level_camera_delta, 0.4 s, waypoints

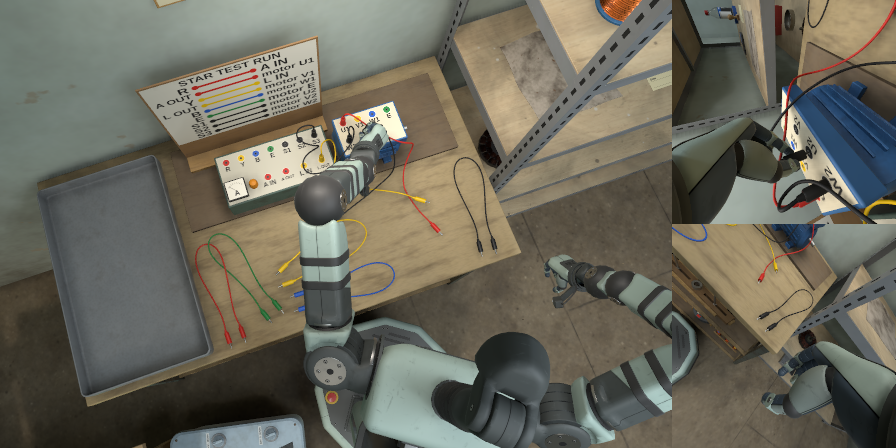R 527 1297 172, 7 94 -32, -26 33 91, 17, tips 13 19 104, 12 60 105, 6 36 62, -8 34 55. L 71 1266 550, -38 71 60, -84 1 -54, 0, tips 12 -32 105, 14 -51 106, 5 -38 52, -8 -36 46. Base. Camera 2268, 0 97 24, 100 0 0

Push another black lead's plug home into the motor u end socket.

R499500500500500500500t500500500i500500500m500500500r500501500 L500502499500500500500t503479491i503523491m500500500r500500501 B500500500
